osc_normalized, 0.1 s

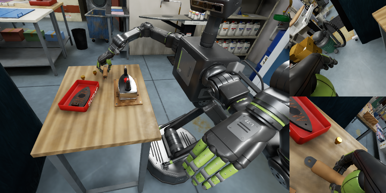R 523 -284 892, 0 0 -100, 100 -1 0, 24, tips 15 29 124, 24 67 125, 6 67 125, -10 42 56, -22 42 51. L 270 479 1099, 1 0 -100, -97 -26 -1, 96, tips 15 12 123, 21 -106 124, 4 -106 125, -13 -107 122, -28 -104 102. Base. Camera 462 596 1406, -20 -73 -65, -98 20 6

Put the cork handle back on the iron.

[0.003, 0.002, 0.044, 0.000, 0.000, 0.000, 0.81, 0.000, 0.000, 0.000, 0.000, 0.000, 0.000, 0.000, 0.000, 0.000, 0.000, 0.000, 0.000, 0.000, 0.000, 0.000, 0.000, 0.000, 0.000, 0.000, 0.000, 0.000, -1.00, 0.000, 0.000, 0.000, 0.000, 0.000, 0.000, 0.000, 0.000, 0.000, 0.000, 0.000, 0.000, 0.000, 0.000, 0.000, 0.000, 0.000, 0.000]
